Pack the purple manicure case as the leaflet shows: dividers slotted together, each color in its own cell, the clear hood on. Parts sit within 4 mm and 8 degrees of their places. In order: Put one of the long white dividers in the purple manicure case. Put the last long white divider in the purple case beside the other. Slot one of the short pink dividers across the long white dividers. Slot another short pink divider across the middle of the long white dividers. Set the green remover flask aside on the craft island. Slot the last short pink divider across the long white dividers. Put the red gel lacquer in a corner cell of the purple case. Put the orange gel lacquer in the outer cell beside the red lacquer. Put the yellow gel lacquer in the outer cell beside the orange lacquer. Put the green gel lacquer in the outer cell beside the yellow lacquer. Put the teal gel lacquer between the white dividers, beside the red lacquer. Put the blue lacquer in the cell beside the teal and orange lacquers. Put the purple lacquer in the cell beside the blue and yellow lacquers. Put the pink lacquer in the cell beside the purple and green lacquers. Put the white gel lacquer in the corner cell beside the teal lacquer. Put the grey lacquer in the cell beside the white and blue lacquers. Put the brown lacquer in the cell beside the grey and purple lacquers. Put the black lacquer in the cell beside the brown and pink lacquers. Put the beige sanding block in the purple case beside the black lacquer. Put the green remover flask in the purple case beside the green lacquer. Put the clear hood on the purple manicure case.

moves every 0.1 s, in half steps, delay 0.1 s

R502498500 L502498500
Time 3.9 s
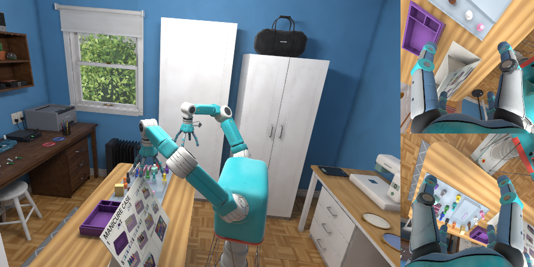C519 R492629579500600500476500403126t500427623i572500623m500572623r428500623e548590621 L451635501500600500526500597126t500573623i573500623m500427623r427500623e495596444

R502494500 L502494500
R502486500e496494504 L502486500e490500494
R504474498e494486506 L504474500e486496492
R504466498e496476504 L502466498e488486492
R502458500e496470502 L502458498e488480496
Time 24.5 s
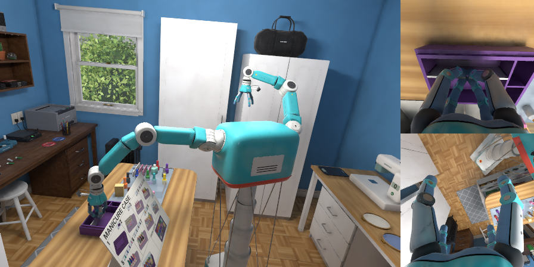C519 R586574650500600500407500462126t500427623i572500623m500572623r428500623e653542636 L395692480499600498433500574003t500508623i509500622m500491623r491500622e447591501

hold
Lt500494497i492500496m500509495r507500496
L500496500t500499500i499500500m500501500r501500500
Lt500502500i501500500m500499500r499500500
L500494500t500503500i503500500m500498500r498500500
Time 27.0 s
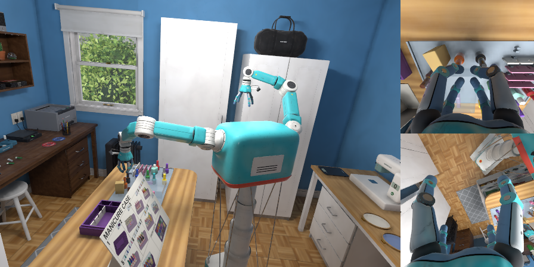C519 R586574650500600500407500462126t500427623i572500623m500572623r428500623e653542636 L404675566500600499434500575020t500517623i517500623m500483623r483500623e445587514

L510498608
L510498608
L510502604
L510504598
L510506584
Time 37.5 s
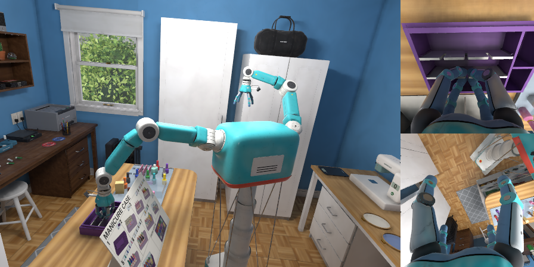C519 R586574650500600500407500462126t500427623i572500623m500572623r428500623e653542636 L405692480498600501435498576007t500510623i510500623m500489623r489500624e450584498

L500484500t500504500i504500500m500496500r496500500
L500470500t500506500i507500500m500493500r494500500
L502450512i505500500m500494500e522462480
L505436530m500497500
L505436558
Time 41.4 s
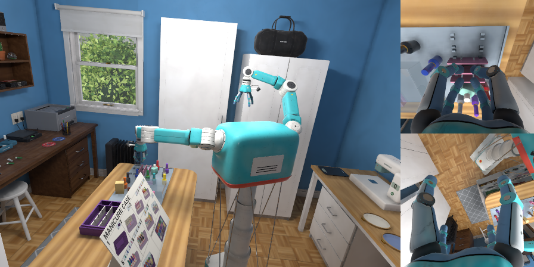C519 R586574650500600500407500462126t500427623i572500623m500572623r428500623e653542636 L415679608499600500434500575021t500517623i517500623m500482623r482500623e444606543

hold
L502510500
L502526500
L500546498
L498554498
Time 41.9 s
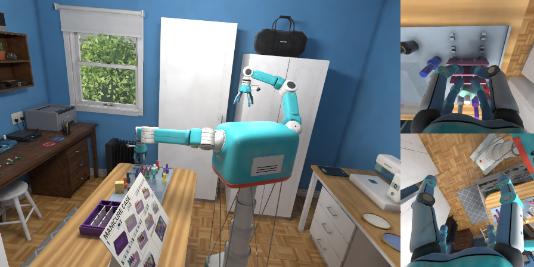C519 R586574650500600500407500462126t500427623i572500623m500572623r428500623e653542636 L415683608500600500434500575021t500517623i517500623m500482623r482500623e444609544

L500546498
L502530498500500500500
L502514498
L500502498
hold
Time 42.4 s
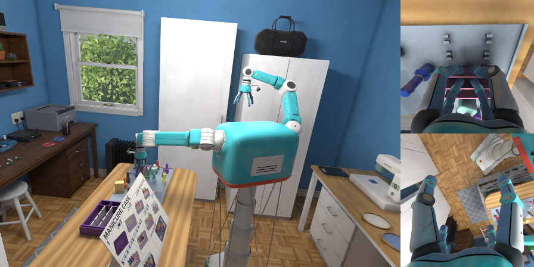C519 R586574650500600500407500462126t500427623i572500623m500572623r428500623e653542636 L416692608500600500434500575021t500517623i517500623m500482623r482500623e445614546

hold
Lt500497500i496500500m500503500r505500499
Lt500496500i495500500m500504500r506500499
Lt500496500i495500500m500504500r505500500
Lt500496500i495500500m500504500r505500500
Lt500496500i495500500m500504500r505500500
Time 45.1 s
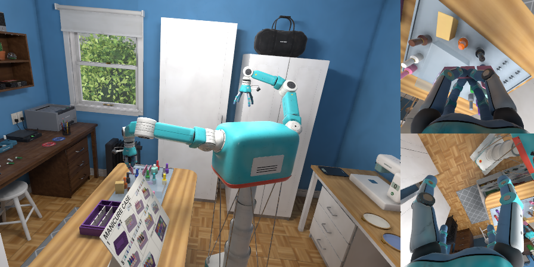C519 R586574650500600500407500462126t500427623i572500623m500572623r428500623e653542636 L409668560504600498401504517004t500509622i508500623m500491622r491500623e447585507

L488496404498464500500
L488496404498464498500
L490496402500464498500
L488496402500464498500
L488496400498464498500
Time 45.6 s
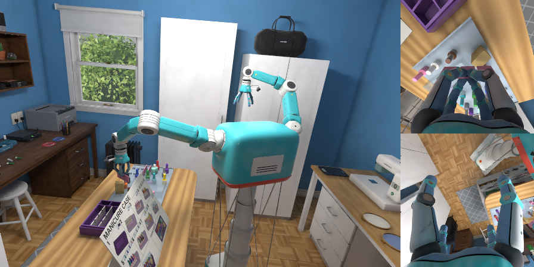C519 R586574650500600500407500462126t500427623i572500623m500572623r428500623e653542636 L406668537505600499401505486004t500509622i508500623m500491622r491500623e452577500

L488498398498464500500
L488498396498464500500e516486480
L488500396498466498500
L490504398498468498500
L490512400498470500500
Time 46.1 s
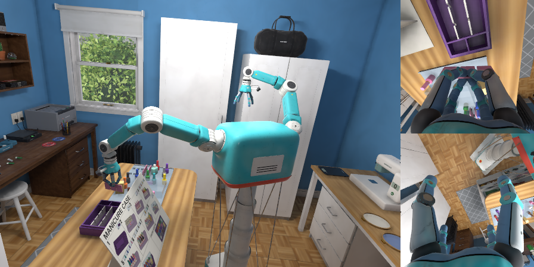C519 R586574650500600500407500462126t500427623i572500623m500572623r428500623e653542636 L403668509507600499412506454004t500509622i508500623m500491622r491500623e456572495

L490518410498472500500
L490532428498476500500
L493540448500482500500
L497536472500490500500t500490494i485501491m499514492r516501491
L500526490
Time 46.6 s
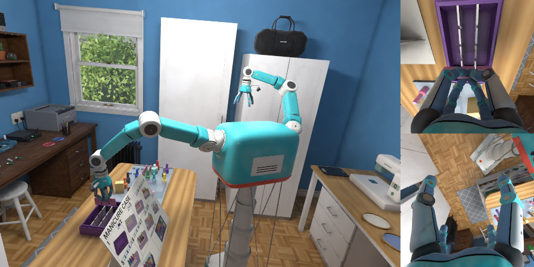C519 R586574650500600500407500462126t500427623i572500623m500572623r428500623e653542636 L400677489508600500424506435004t500509622i508500623m500491622r491500623e453577495

L500512498
hold
hold
L502498500
hold
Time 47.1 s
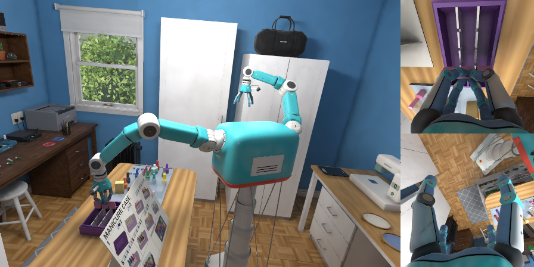C519 R586574650500600500407500462126t500427623i572500623m500572623r428500623e653542636 L400679489508600499424505435004t500509622i508500623m500491622r491500623e452579496

hold
hold
L502504500498502500500
L506510500496504502500
L504512500
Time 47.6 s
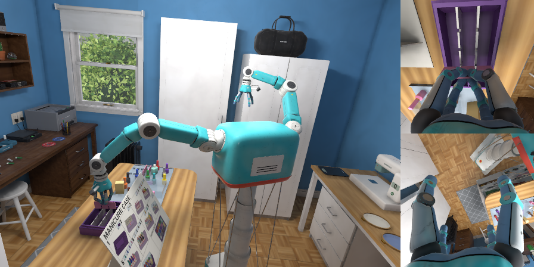C519 R586574650500600500407500462126t500427623i572500623m500572623r428500623e653542636 L401680489507600498424504435004t500509622i508500623m500491622r491500623e452579496

L502508500
L498504500
L496502498
L496500498i485501491m499514492r516501491
Li485501491m499514492r516501491
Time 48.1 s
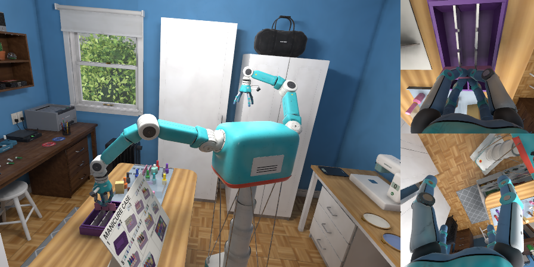C519 R586574650500600500407500462126t500427623i572500623m500572623r428500623e653542636 L400682489507600497423503436004t500509622i508500623m500491622r491500623e451581497

L500502500500500504500i485501491m499514492r516501491
L502506500500500508500i485501492m499514492r516501491
L504508498500500510500i485501492m499514492r516501491
L504510498500500508500i485501491m499514492r516501491
L504512498502500506500i485501491m499514492r516501491
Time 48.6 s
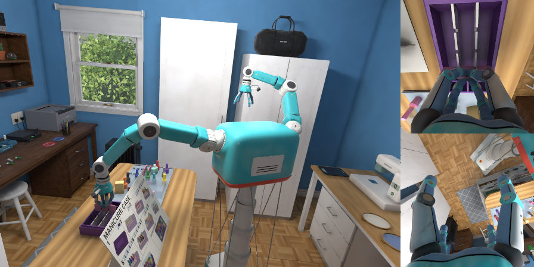C519 R586574650500600500407500462126t500427623i572500623m500572623r428500623e653542636 L401684489501600497423499436004t500509622i508500623m500491622r491500623e452580496

L504514500502500504500i485501491m499514492r516501491
L502518500i485501491m499514492r516501491
L502520500i485501491m499514492r516501491
L502518500i485501491m499514492r516501491
L500514500i485501491m499514492r516501491
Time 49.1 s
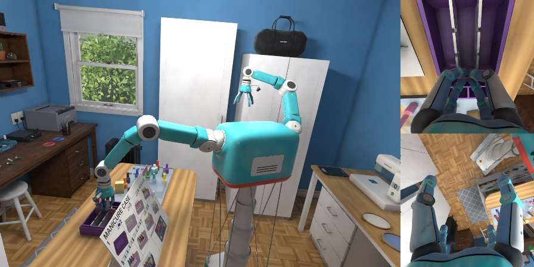C519 R586574650500600500407500462126t500427623i572500623m500572623r428500623e653542636 L401689489499600498423498436004t500509622i508500623m500491622r491500623e451582497

L500506498i485501491m498514492r516501490
Li485502491m498514492r516502490
Li485502491m498514492r516502490
Li485502491m498514492r516502491
Lt500492495i488501493m499511494r512501493
Lt500497498i496500498m500504498r504500498
Lt500501500i501500500m500499500r499500500
L500494500t500502500i502500500m500498500r498500500
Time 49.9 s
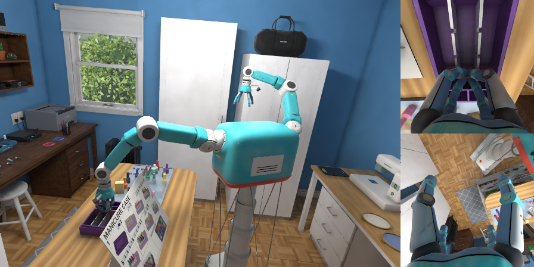C519 R586574650500600500407500462126t500427623i572500623m500572623r428500623e653542636 L401691489499600498423498436006t500509623i509500623m500490623r491500623e450583498

L500492500t500503500i503500500m500497500r497500500
L502492500t500504500i504500500m500496500r496500500
L502490500t500506500i508500500m500493500r493500500
L500482500i506500499
L500470502500502500500i504500500m500497501r497500500
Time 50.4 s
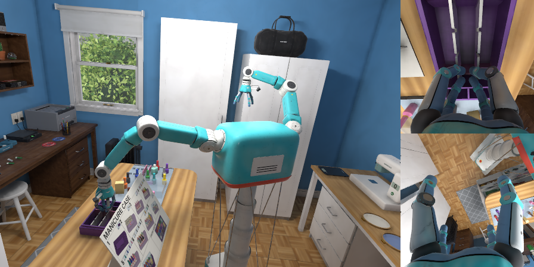C519 R586574650500600500407500462126t500427623i572500623m500572623r428500623e653542636 L401689489499600498423498436018t500516623i515500623m500484622r485500623e451582497

L504452518500510500500
L509442538500518500500
L513448564500526500500
L516462586500530498500
L516478598500534498500
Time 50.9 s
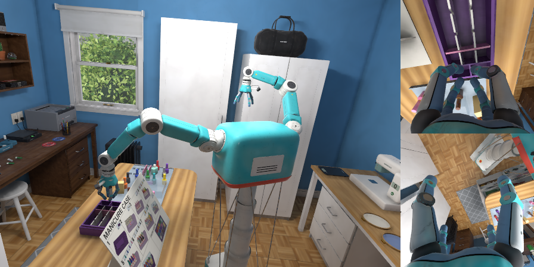C519 R586574650500600500407500462126t500427623i572500623m500572623r428500623e653542636 L403677500498600498414498449021t500517623i518500623m500482623r483500623e455573495

L518488600500536500500
L518494600500536500500
L518496598500538498500
L518498594500538498500
L516500592502538498500
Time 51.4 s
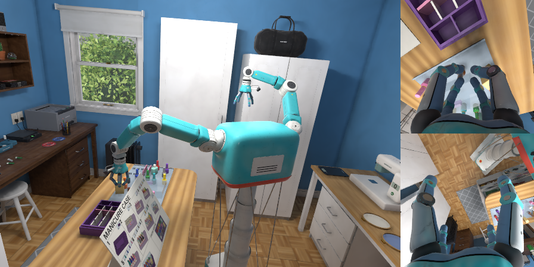C519 R586574650500600500407500462126t500427623i572500623m500572623r428500623e653542636 L408675527499600498402499481021t500517623i518500623m500482623r483500623e455572497

L516498590502536498500
L516498590500536500500
L516498590500538500500
L518500590500538500500
L518500590500536500500
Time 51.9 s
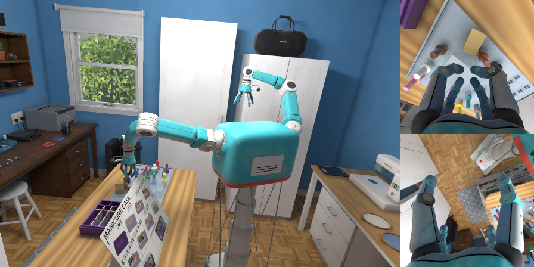C519 R586574650500600500407500462126t500427623i572500623m500572623r428500623e653542636 L413675552499600499401499517021t500517623i518500623m500482623r483500623e450580502

L516498590500536498500e479538542
L516498594502538498500e479540550
L518498598502538500500e481540556
L518500598500536500500e483540566
L518498600500536500500e487540570
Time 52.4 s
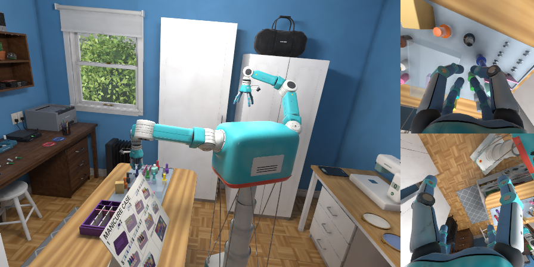C519 R586574650500600500407500462126t500427623i572500623m500572623r428500623e653542636 L417675578499600500413500550021t500517623i518500623m500482623r483500623e444591514

L520502600500536498500
L520504596500532498500
L516506584500526500500
L511508568502518502500
L509510540502510500500
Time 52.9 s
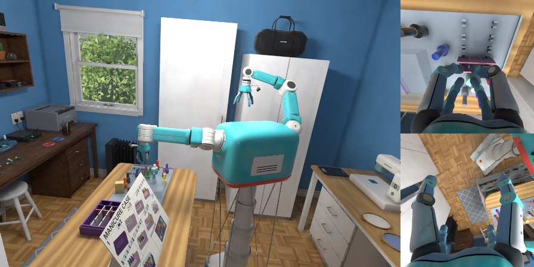C519 R586574650500600500407500462126t500427623i572500623m500572623r428500623e653542636 L422676603500600499431501573021t500517623i518500623m500482623r483500623e442602535

L504512516500506500500
L502508504
L500500500
hold
hold
hold
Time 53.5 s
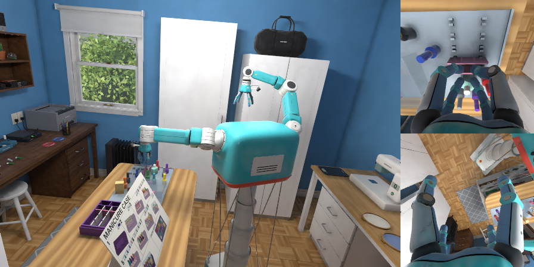C519 R586574650500600500407500462126t500427623i572500623m500572623r428500623e653542636 L423678608500600500434500575021t500517623i518500623m500482623r483500623e443605540

L500512498
L502528500
L502544502
L500554502
L500546498
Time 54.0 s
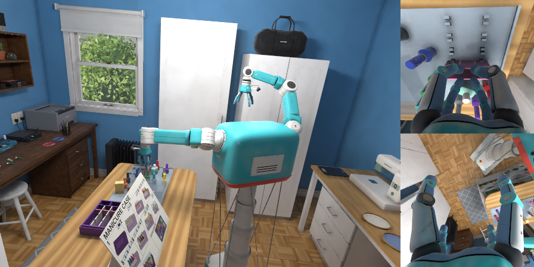C519 R586574650500600500407500462126t500427623i572500623m500572623r428500623e653542636 L423688608500600500434500575021t500517623i518500623m500482623r483500623e444610543

L500530496
L502514498
hold
hold
hold
Lt500496501i495500500m500506500r506500500
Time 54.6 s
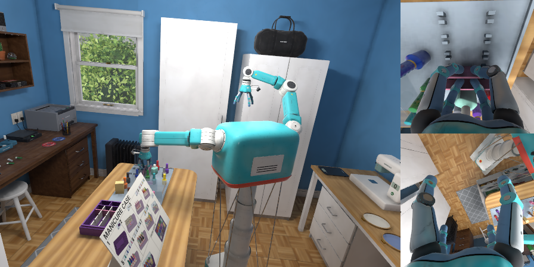C519 R586574650500600500407500462126t500427623i572500623m500572623r428500623e653542636 L423692608500600500434500575021t500517623i518500623m500482623r483500623e444612543

hold
Lt500495500i494500500m500506500r506500500
Lt500494500i494500500m500506500r506500500
Lt500494500i494500500m500506500r506500500
Li494500499m500507499
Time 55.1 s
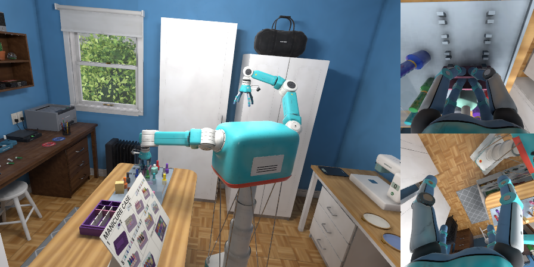C519 R586574650500600500407500462126t500427623i572500623m500572623r428500623e653542636 L423692608500600500434500575009t500511624i511500624m500489624r489500624e444612543

Lt500497498i495500497m500506497r506500497
Lt500492495i489500493m500512492r512500492
Lt500488492i483500489m500517488r518500488
Lm500517489
L500490500
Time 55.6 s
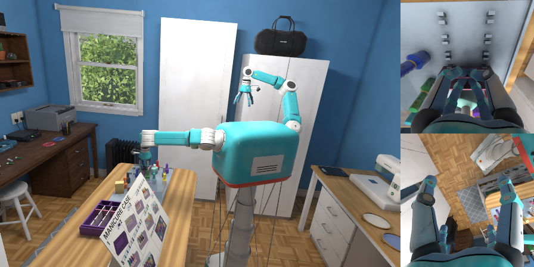C519 R586574650500600500407500462126t500427623i572500623m500572623r428500623e653542636 L423692608500600500434500575004t500509623i509500623m500492623r492500623e444612543

L500478500
L500456496502496500500
L500432488500490500500
L497420474500482500500
L493422452500476498500
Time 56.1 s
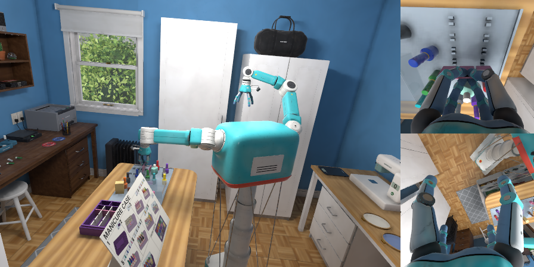C519 R586574650500600500407500462126t500427623i572500623m500572623r428500623e653542636 L423680605500600500429500570004t500509623i509500623m500492623r492500623e443605538

L488436428498474498500
L486452410498472498500
L484468400498468498500
L482482396498466498500
L482490392498464498500
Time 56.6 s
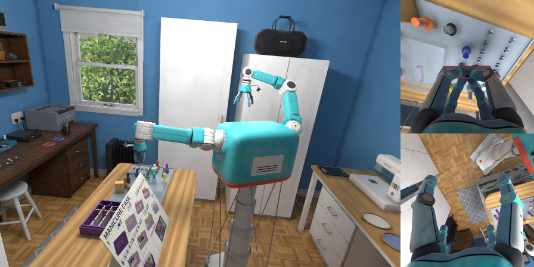C519 R586574650500600500407500462126t500427623i572500623m500572623r428500623e653542636 L419669584501600499414502550004t500509623i509500623m500492623r492500623e443594522

L482494390498462498500
L484496392498462498500
L484498394500464500500
L482498396498464500500
L482496396498464498500
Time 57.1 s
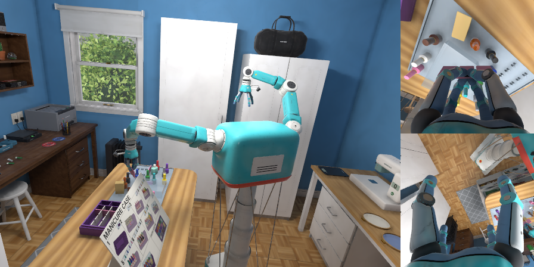C519 R586574650500600500407500462126t500427623i572500623m500572623r428500623e653542636 L414668555503600499402503517004t500509623i509500623m500492623r492500623e448582504

L482496396498462498500
L484496396498462498500
L484496396498464498500
L482496394498464500500e520482478
L482498392498464500500
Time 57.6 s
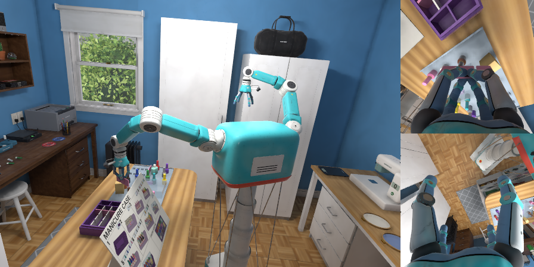C519 R586574650500600500407500462126t500427623i572500623m500572623r428500623e653542636 L409668527505600498402505482004t500509623i509500623m500492623r492500623e455572497

L482498390500462498500
L482498390498464498500
L482500392498466500500
L484506398498470500500
L484514400498472498500
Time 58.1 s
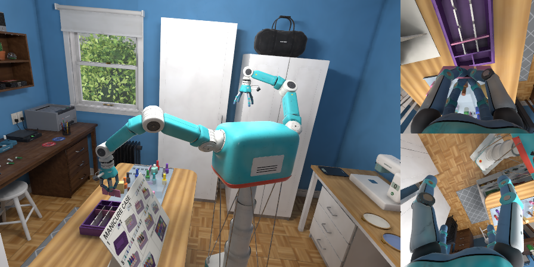C519 R586574650500600500407500462126t500427623i572500623m500572623r428500623e653542636 L403669498507600499414505450004t500509623i509500623m500492623r492500623e457570493

L486526414498476498500
L489538434498480500500
L491540458500486500500
L496532480500492500500
L500520496
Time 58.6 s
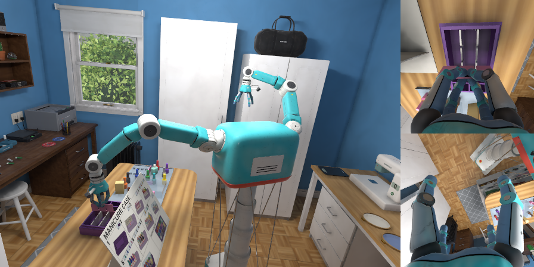C519 R586574650500600500407500462126t500427623i572500623m500572623r428500623e653542636 L400678480508600500424506435004t500509623i509500623m500492623r492500623e452580496

hold
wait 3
Li485501491m500515491r517501489
hold
hold
L500504500
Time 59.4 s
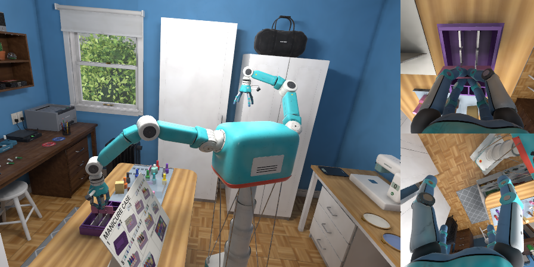C519 R586574650500600500407500462126t500427623i572500623m500572623r428500623e653542636 L400680480508600499425506434004t500509623i509500623m500492623r492500623e451582496

L498510500500502502500
L498512500
L498508498
L498504498
L498502500
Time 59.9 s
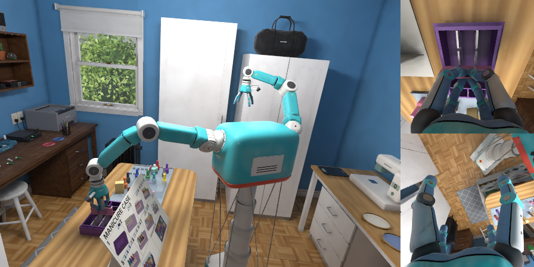C519 R586574650500600500407500462126t500427623i572500623m500572623r428500623e653542636 L400682480507600499424505435004t500509623i509500623m500492623r492500623e450584497

L496500500
L496500500
L500502500500500504500
L502506500500500508500
L502508500500500510500
